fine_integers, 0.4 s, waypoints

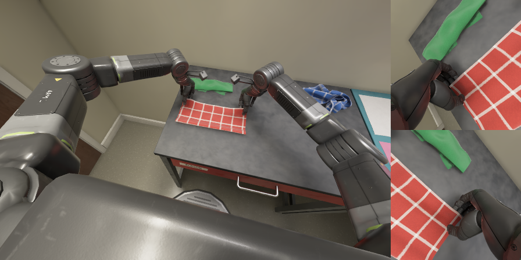R 547 -94 866, -35 -3 -94, 92 16 -35, 34, tips 15 22 124, 21 71 125, 4 71 125, -13 71 121, -28 74 109. L 543 176 866, -34 6 -94, -93 15 34, 34, tips 15 -22 124, 21 -71 125, 4 -71 125, -12 -72 121, -27 -73 109. Base. Head 14 58. Camera 68 17 1409, 50 13 -86, 24 -97 0
54733,-9447,86571,-18493,-21943,3662,3395,1482,2209,12430,2094,7120,12544,384,7088,12497,-1272,7138,12123,-2767,7367,10880,54322,17628,86640,18730,-22003,-3904,3396,1505,-2237,12418,2140,-7131,12537,421,-7135,12539,-1242,-7151,12114,-2728,-7324,10939,0,0,0,2384,10095

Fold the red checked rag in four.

55024,-9457,86642,-18499,-21968,3627,3471,1451,2154,12413,2098,7113,12546,387,7096,12494,-1276,7145,12120,-2759,7374,10877,54569,17599,86727,18693,-22005,-3870,3474,1501,-2247,12418,2069,-7148,12452,381,-7171,12531,-1239,-7158,12110,-2742,-7329,10869,9,-40,-1,2383,10095
